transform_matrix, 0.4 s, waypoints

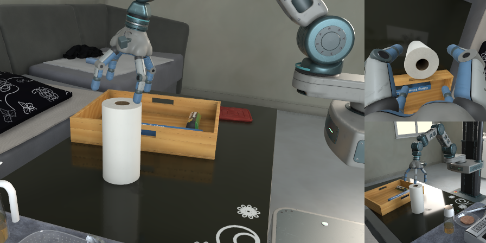R 722 88 281, 20 3 -98, 79 -60 15, 141, tips 0 -80 157, 80 0 158, 0 80 158, -80 0 158. Camera 331 920 525, 23 -91 -35, -96 -28 7
matrix: 0.580 0.789 0.203 0.722 0.802 -0.597 0.030 0.088 0.145 0.145 -0.979 0.281; gripper: 0.141; thumb: 0.000 -0.080 0.157; index: 0.080 0.000 0.158; middle: 0.000 0.080 0.158; ring: -0.080 0.000 0.158

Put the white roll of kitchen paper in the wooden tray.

matrix: 0.579 0.790 0.204 0.723 0.802 -0.596 0.031 0.088 0.146 0.146 -0.978 0.237; gripper: 0.132; thumb: 0.000 -0.075 0.157; index: 0.075 0.000 0.158; middle: 0.000 0.075 0.158; ring: -0.075 0.000 0.158
